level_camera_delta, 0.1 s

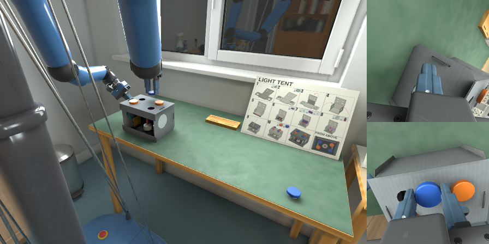R -149 331 949, 0 100 -1, 85 -1 -52, 40. L -265 430 1028, 69 71 -14, 69 -71 -15, 0. Base. Camera 528, 1 47 88, 100 -2 0

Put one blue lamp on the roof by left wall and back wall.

R463500511501501500461 B500500500
